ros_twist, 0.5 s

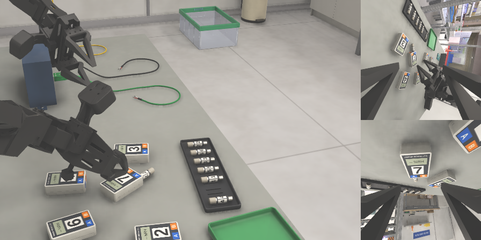R 358 -69 71, 65 31 -69, -41 91 1, 61. L 367 133 166, 29 -83 -49, 10 -48 87, 66. Camera 193 -730 561, 36 78 -51, 91 -40 2

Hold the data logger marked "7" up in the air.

right_twist: {linear: {x: 0.048, y: 0.014, z: -0.058}, angular: {x: 0.00, y: -0.04, z: -0.03}}
right_gripper: {position: 0.061}
left_twist: {linear: {x: 0.000, y: 0.000, z: 0.000}, angular: {x: 0.00, y: 0.00, z: 0.00}}
left_gripper: {position: 0.066}
